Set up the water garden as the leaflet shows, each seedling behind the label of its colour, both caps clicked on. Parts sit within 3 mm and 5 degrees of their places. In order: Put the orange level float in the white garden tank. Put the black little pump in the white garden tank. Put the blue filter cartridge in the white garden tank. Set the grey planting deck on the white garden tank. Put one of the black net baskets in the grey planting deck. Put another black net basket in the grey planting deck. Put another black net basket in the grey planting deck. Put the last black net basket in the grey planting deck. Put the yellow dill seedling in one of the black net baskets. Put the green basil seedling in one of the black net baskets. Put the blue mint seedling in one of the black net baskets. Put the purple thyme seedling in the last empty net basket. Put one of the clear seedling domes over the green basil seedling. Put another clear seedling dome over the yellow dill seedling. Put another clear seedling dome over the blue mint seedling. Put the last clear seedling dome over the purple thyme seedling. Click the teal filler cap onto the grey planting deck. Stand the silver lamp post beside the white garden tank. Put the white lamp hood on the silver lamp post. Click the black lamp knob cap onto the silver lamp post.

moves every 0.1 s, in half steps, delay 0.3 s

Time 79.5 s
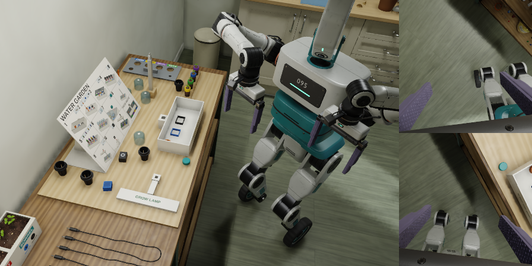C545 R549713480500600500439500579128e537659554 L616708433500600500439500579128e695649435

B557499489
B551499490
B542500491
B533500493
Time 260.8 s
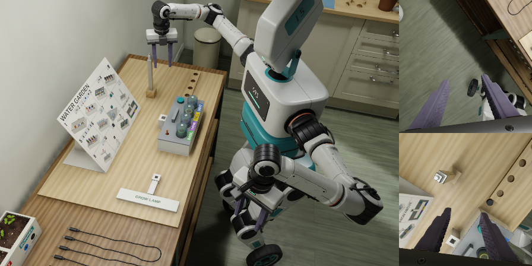C545 R473728587501600499599499515054e529686630 L550718382500600500427500568060e617684376

R470490524501524502500
hold
hold
hold
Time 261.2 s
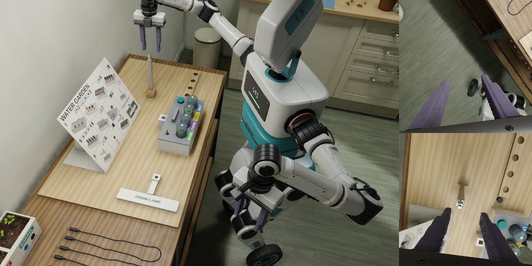C545 R461716598501600498598499480054e524680624 L550718382500600500427500568060e617684376

R495528503502498501500
R495554503504498501500e509516513
R497568503e510518516
R499570502
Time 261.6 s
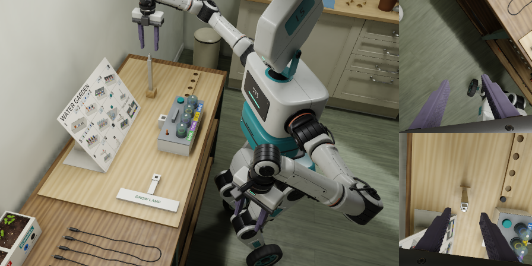C545 R459716599500600499597499477054e523679623 L550718382500600500427500568060e617684376

R500572500
R500568500
R500554500
R500538500
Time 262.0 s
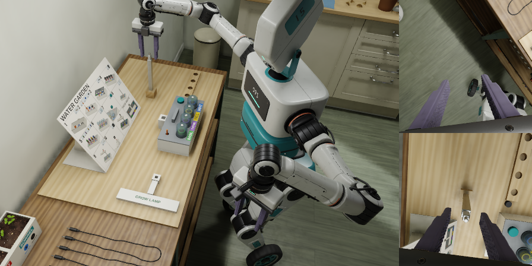C545 R459729599500600501598500478054e525684626 L550718382500600500427500568060e617684376

R500520500
hold
hold
R500500500500498500460
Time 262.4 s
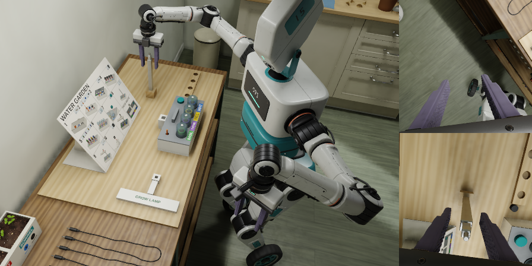C545 R459741599500600501598500478054e526688628 L550718382500600500427500568060e617684376

R500500500500498500460
R500500500500500500460
R500500500500500500460
R500500500500500500480
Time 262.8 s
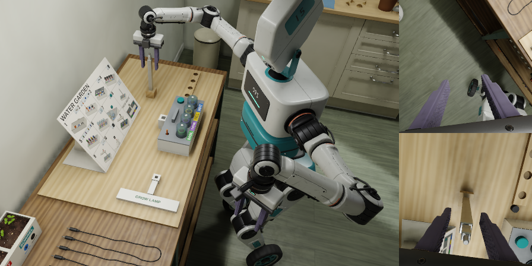C545 R459742599500600500598500478054e527688629 L550718382500600500427500568060e617684376

hold
hold
hold
hold
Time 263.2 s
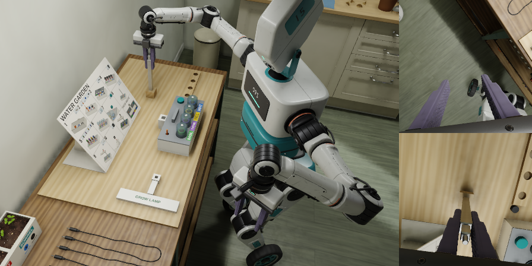C545 R459742599500600500598500479018e527688629 L550718382500600500427500568060e617684376

hold
R498476499
R498452499
R501440498
R501442498
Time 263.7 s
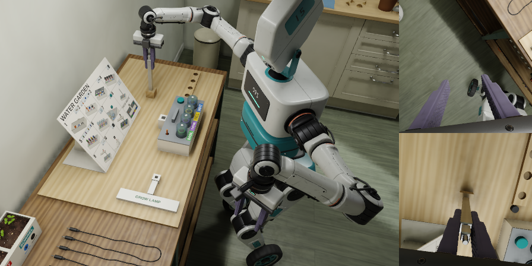C545 R459742599500600500598500478017e527688628 L550718382500600500427500568060e617684376

R500462500
hold
hold
hold
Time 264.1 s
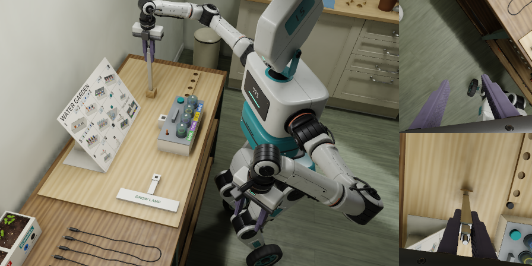C545 R459731599500600500598500478017e525685627 L550718382500600500427500568060e617684376

hold
R509496469498500499500
R521492437495502496500e496488493
R528490412493502494500
R533488397491500495500
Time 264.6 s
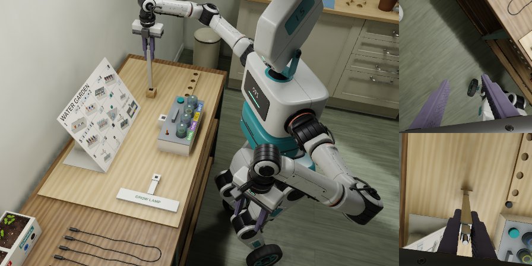C545 R459729599500600500598500478017e525684626 L550718382500600500427500568060e617684376

R537490392489500495500
R537490392490500493500
R536490394490500493500e478480470
R534492395491500495500
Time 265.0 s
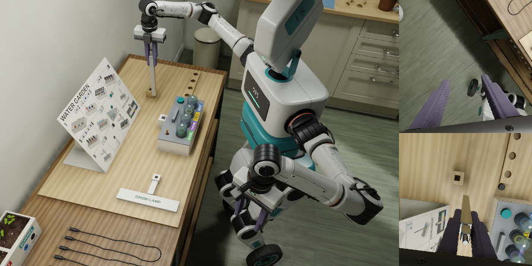C545 R464727581503600496597496478017e522682623 L550718382500600500427500568060e617684376

R529498411491502495500
R522506434493502496500
R510506466
R503500490
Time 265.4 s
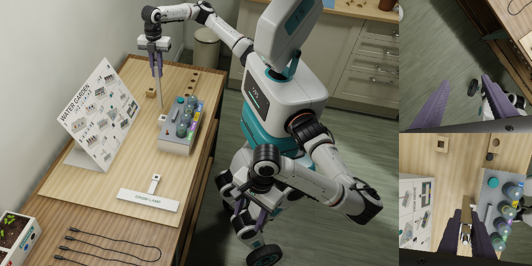C545 R472725558507599489597491478017e518678617 L550718382500600500427500568060e617684376

hold
R500500500
R500502500
R500510500498498499500
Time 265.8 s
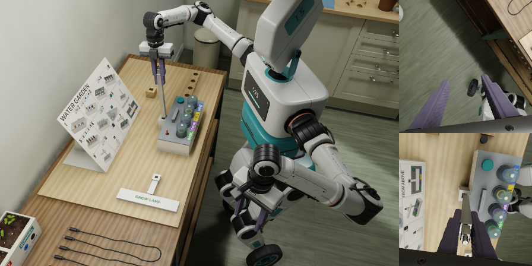C545 R475726549509599486597488477017e515678614 L550718382500600500427500568060e617684376

R498516501
R497512503
R497504503
R497500503
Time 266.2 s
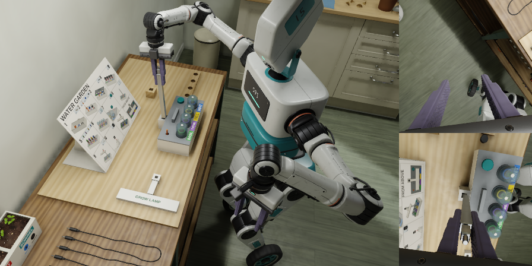C545 R475727548509599486597488478017e515678615 L550718382500600500427500568060e617684376

R496500507
R495500509
R496500507502500501500
R504502493508500507500
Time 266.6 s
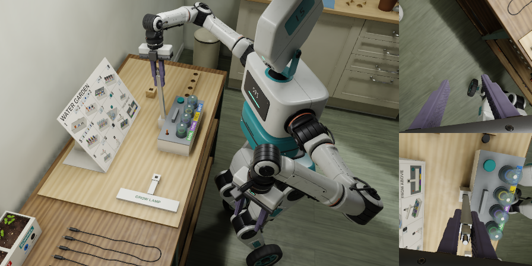C545 R474729549509598485597488478017e515679615 L550718382500600500427500568060e617684376

R513504479517500512500
R517506472523500515500
R517510472521500513500
R509508484512500508500e492482479
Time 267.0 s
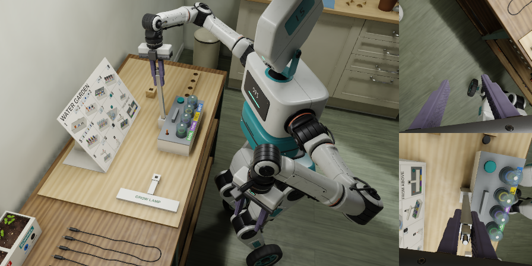C545 R475729549509599486597489478017e515679615 L550718382500600500427500568060e617684376

hold
hold
hold
R501526498503502503500
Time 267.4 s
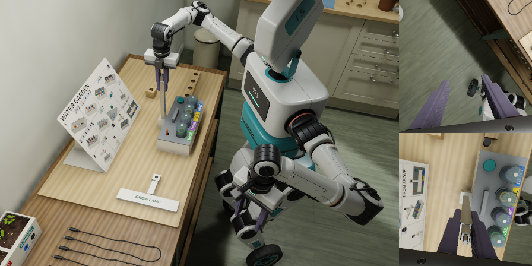C545 R478731544501600500597499478017e513675609 L550718382500600500427500568060e617684376

R501550496
R501548498
R498532499
R500516500
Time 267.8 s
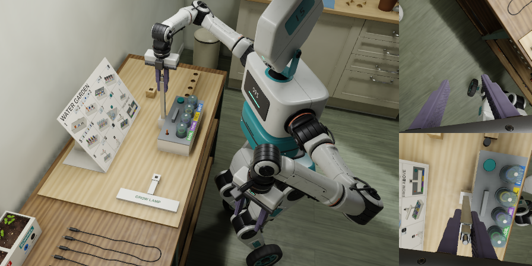C545 R478733544500600500597500477017e512675609 L550718382500600500427500568060e617684376

hold
R500500500
hold
R498500499500500500517
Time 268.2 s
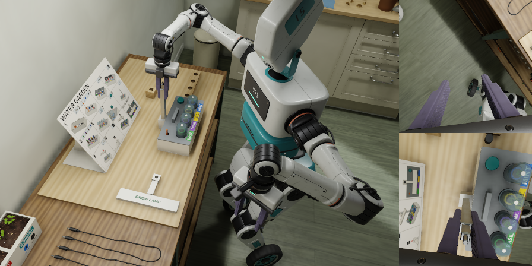C545 R478741543500600501597500477017e512678610 L550718382500600500427500568060e617684376

hold
hold
hold
hold
hold
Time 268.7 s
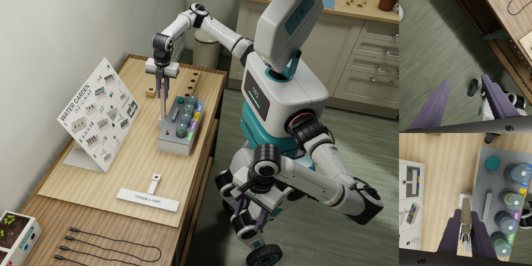C545 R478741543500600501597500477017e512678610 L550718382500600500427500568060e617684376

hold
hold
R502478501
R502456501
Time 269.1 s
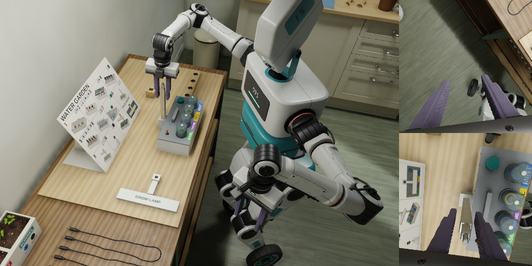C545 R478741543500600501597500477034e512678610 L550718382500600500427500568060e617684376

R500440500
R500434500e505470489
R500430500e506466487
R500438492500500500526
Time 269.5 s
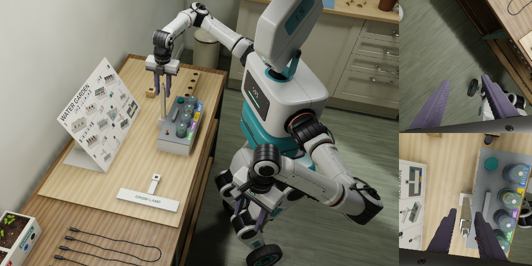C545 R478736543499600501597501477034e512677610 L550718382500600500427500568060e617684376

R497482453498500501500
R495532413493500502500
R493558391491500502500
R494564389491500502500
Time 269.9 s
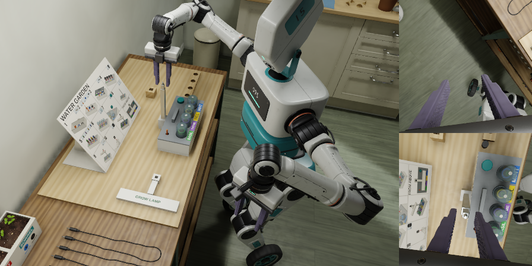C545 R478721543500600500597501477034e513671607 L550718382500600500427500568060e617684376

R494566389491500503500e469512430
R494566389489500503500e471516429
R494566389489500503500e472524425
R494566389489500503500e476528422
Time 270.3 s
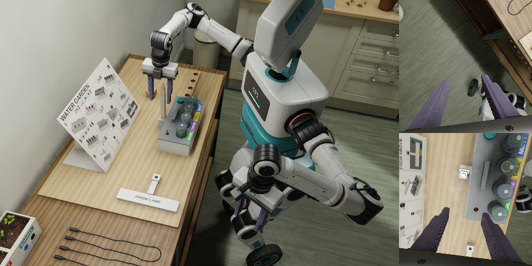C545 R477731521499600496597500477060e505672594 L550718382500600500427500568060e617684376

R494566389489500503500
R494566389489500503500
R494566389489500503500
R494566389489500503500
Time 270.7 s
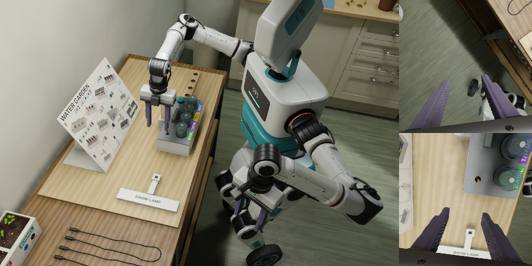C545 R476746497497599489597500477060e499676576 L550718382500600500427500568060e617684376

R492566389491500503500
R492564393491500503500
R495556407491500503500
R495544427491500503500
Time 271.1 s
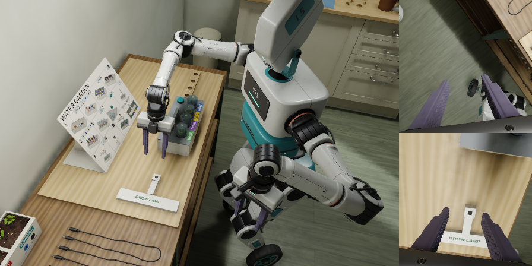C545 R474760473496598482597499477060e497686557 L550718382500600500427500568060e617684376

R496524459
R496508486
hold
hold
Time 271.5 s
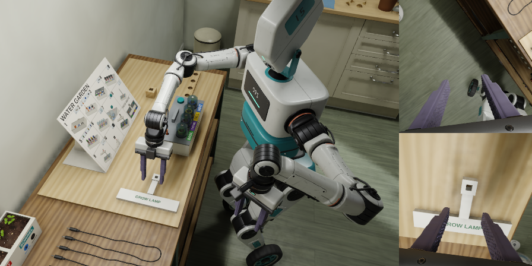C545 R473772453495597476597499477060e501696539 L550718382500600500427500568060e617684376

hold
hold
R498524499
R498548501
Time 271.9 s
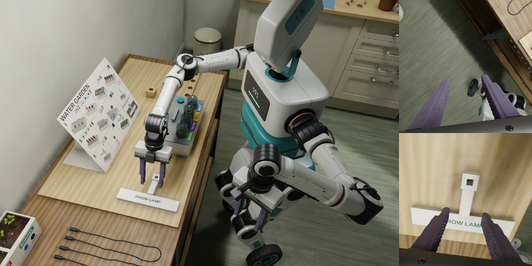C545 R473773451494597475597500477060e501697538 L550718382500600500427500568060e617684376

R498550499
R500536500
R500520500
hold
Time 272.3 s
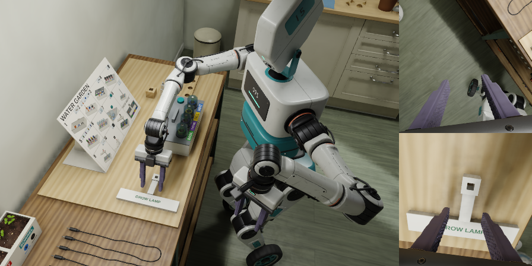C545 R473780451494597475597500477060e501700537 L550718382500600500427500568060e617684376

hold
R500498500500502500460
R500498500500502500460
R500500500500500500460
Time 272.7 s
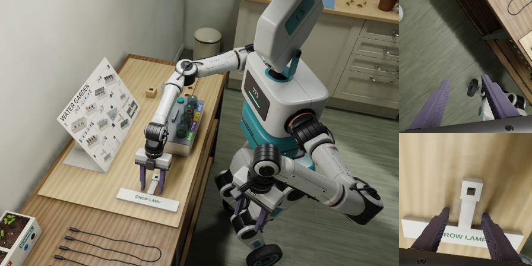C545 R473783451494597475597500477060e502702537 L550718382500600500427500568060e617684376

R500500500500500500466
hold
hold
hold
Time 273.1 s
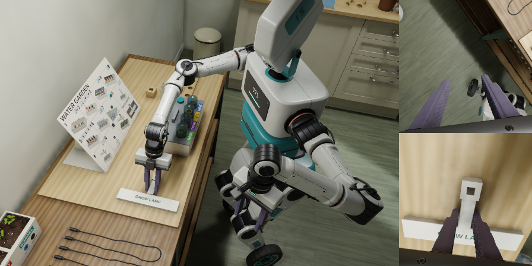C545 R473783451494597475597500476023e501702537 L550718382500600500427500568060e617684376

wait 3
R505472525500488500500
R512442552500474500500
R515424574500462500500
R522420586500454500500e481450597
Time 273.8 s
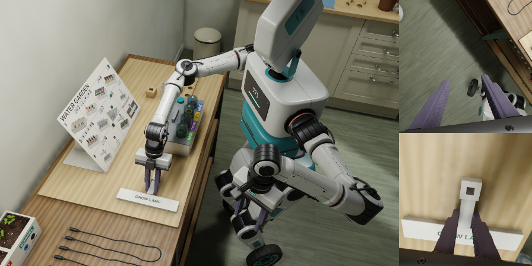C545 R473783451494597475597500476023e501702537 L550718382500600500427500568060e617684376

R524418595500450500500
R523418597501450498500
R523420597501450498500
R523420597501450498500
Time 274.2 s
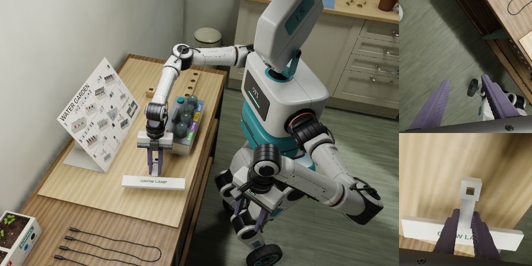C545 R476769466500597474600501502023e497693555 L550718382500600500427500568060e617684376

R523418597501450498500
R523418597501450498500
R523420599502450499500
R521420598502450499500
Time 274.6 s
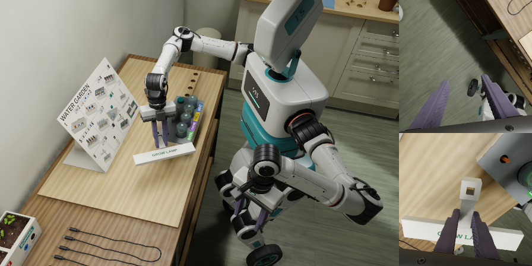C545 R481751487509596475592501539023e497686575 L550718382500600500427500568060e617684376

R521420598501450498500
R523420599500450500500e524476551
R522424601502450501500e526474545
R521432598502450499500e527476542
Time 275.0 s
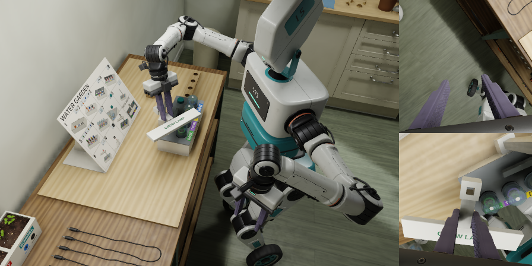C545 R486734508518597481572501570023e501682590 L550718382500600500427500568060e617684376

R519458591501454498500e529478542
R516482578501460498500e532478541
R510496545501476498500e520486525
R502498513e505496506
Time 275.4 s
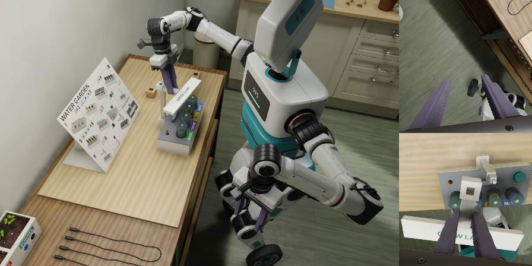C545 R490717529523597489541501591023e507677600 L550718382500600500427500568060e617684376

hold
R500500500
R500502500
R500516500
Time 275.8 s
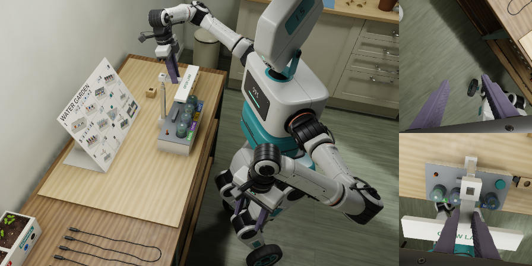C545 R493715540526596493523501597023e511674606 L550718382500600500427500568060e617684376

R500532500501502498500
R500540500
R500538500
R501530502
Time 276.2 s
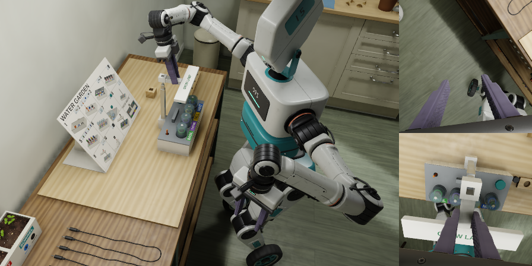C545 R492717540526596494523500597023e511675606 L550718382500600500427500568060e617684376

R500522500
R500512500
hold
hold
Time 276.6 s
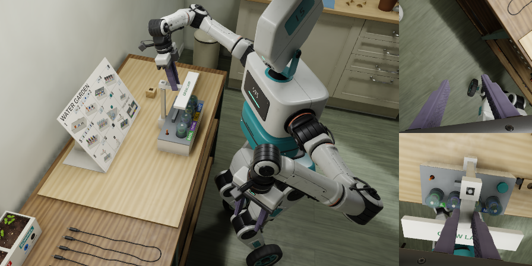C545 R493725540526596494524500597023e510679608 L550718382500600500427500568060e617684376

R500500500501500498500
hold
R500500500500500500517
hold
